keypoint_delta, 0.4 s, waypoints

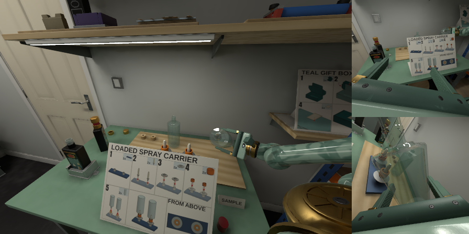R 221 360 460, -69 17 70, 32 -79 51, 84. L -386 287 43, 40 22 89, 86 25 -45, 110. Base. Head -36 28. Camera 573, 0 46 89, 100 0 0

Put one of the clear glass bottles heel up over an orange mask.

R479463509511509500439493443 L500500500 B500500500
